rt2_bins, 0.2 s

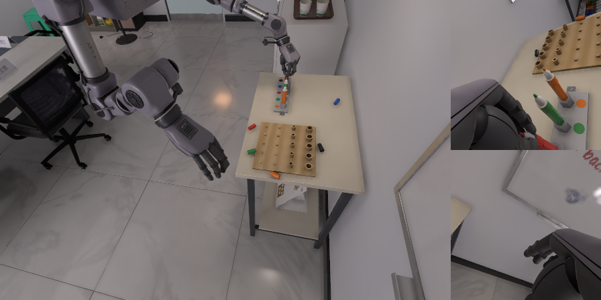R 380 -280 357, 0 0 -100, 100 0 0, 96, tips 15 -12 123, 26 105 124, 5 106 125, -16 106 122, -40 102 103. L 342 477 133, -1 1 -100, -87 49 1, 4, tips 16 -37 124, 21 -56 126, 5 -57 125, -12 -42 56, -28 -39 52. Base. Camera 658 -564 849, -38 51 -77, 87 49 -10

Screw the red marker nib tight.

0 128 128 128 128 128 128 0 128 128 128 128 128 128 128 128 128 128 128 128 128 128 128 128 128 128 127 128 50 255 128 128 128 128 128 128 128 128 128 128 128 128 128 128 128 128 128 128
